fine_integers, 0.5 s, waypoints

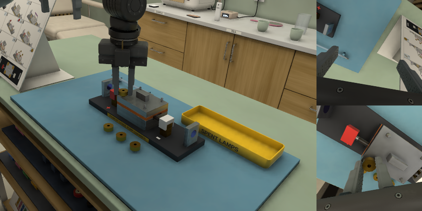R 573 -182 952, 0 0 -100, 50 -87 0, 23. L 626 70 1098, 0 0 -100, 0 100 0, 110. Camera 50 -554 1258, 78 40 -48, 49 -87 7
57324,-18210,95155,30341,8129,-49,2323,62621,6973,109781,1,31410,-8,11000

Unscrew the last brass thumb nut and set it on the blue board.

57343,-18219,95194,19805,24367,-41,1347,62626,6972,109781,10,31402,-12,11000
